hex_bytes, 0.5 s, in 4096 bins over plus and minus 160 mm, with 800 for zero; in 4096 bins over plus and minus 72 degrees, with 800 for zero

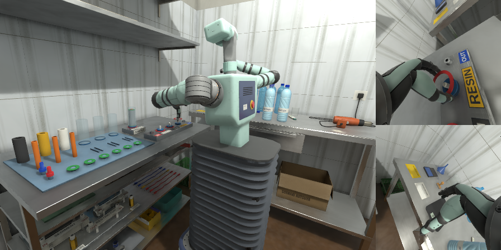R 316 79 1458, 0 100 1, 11 -1 99, 81, tips 13 -10 103, 18 89 104, 3 90 105. L -65 313 1345, 0 100 0, -3 0 -100, 59, tips 13 -4 105, 20 -75 105, 5 -76 105. Base. Camera 393, 1 26 97, 100 -3 0

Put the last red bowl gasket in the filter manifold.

8008008008008008000008008008008008008008008008007E080590C7F689480072C800800800800800800800800800800800800
